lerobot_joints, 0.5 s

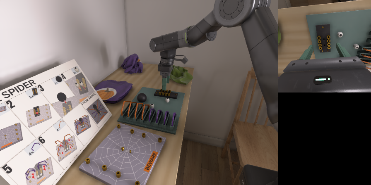R joints 37 50 57 0 73 143, 519 -433 76, 0 0 -100, 0 100 0, 80. Torso joints 357. Base. Camera 392 351 459, 30 -82 -48, -94 -33 -2
{"j1.pos": 37.3, "j2.pos": 49.7, "j3.pos": 57.3, "j4.pos": 0.0, "j5.pos": 72.9, "j6.pos": 142.9, "grip.pos": 73, "t1.pos": 357.0, "forward.pos": 0.0, "left.pos": 0.0, "turn_left.pos": 0.0}

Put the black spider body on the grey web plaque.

{"j1.pos": 37.5, "j2.pos": 50.2, "j3.pos": 58.0, "j4.pos": 0.0, "j5.pos": 71.8, "j6.pos": 142.7, "grip.pos": 73, "t1.pos": 356.9, "forward.pos": 0.1, "left.pos": 0.2, "turn_left.pos": 0.0}
